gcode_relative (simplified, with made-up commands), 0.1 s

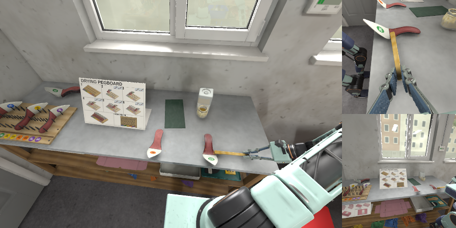R 379 -243 32, 15 73 -67, 97 2 24, 13. Base. Head 6 49. Camera -2 142 763, 66 7 -75, 10 -99 0

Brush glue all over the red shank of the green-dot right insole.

G91 G1 X-0.1 Y9.7 Z0.6 A0.0 B0.0 C0.0 S9.1
